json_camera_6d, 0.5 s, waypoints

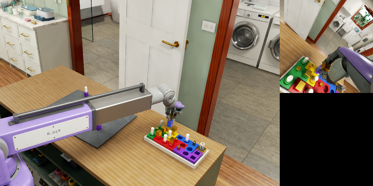R 161 125 1402, -6 86 51, 63 -36 68, 17, tips 16 31 122, 24 63 123, 7 64 123, -8 29 65, -17 31 57. Base. Camera 982, 5 -85 -52
{"arm": {"position": [0.161, 0.125, 1.402], "rotation": [-0.772, -0.361, 0.523, 0.633, -0.364, 0.683], "gripper": 0.017, "thumb": [0.016, 0.031, 0.122], "index": [0.024, 0.063, 0.123], "middle": [0.007, 0.064, 0.123], "ring": [-0.008, 0.029, 0.065], "little": [-0.017, 0.031, 0.057]}, "base": [0.000, 0.000, 0.000]}

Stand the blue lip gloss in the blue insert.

{"arm": {"position": [0.221, 0.137, 1.387], "rotation": [-0.771, -0.359, 0.526, 0.634, -0.366, 0.681], "gripper": 0.003, "thumb": [0.017, 0.045, 0.117], "index": [0.023, 0.055, 0.121], "middle": [0.006, 0.057, 0.120], "ring": [-0.008, 0.029, 0.064], "little": [-0.017, 0.031, 0.058]}, "base": [0.000, 0.000, 0.000]}
